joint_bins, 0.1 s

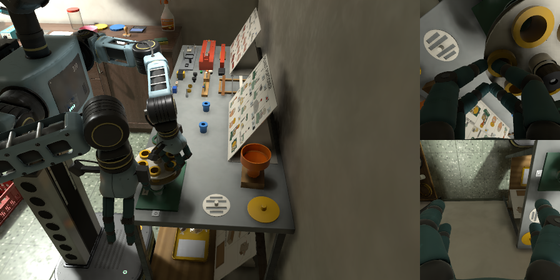R joints -15 107 30 106 -70 99 114, 404 -401 1147, 0 0 -100, 0 100 0, 112, tips 19 -66 131, 19 66 131, -19 66 131, -19 -66 131. L joints 93 -15 -93 61 -92 95 -132, 448 -119 1012, 8 15 -99, -88 47 0, 1, tips 19 8 132, 19 -9 132, -19 -7 131, -19 6 131. Torso joints 739. Base. Camera 588 -749 1631, -5 77 -64, 100 6 0

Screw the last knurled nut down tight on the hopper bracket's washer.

128 128 128 128 128 128 128 255 128 128 128 128 128 128 128 128 128 128 128 128 128 127 128 128 128 127 124 0 128 128 128 128 128 128 128 128 128 128 128 128 128 128 128 128
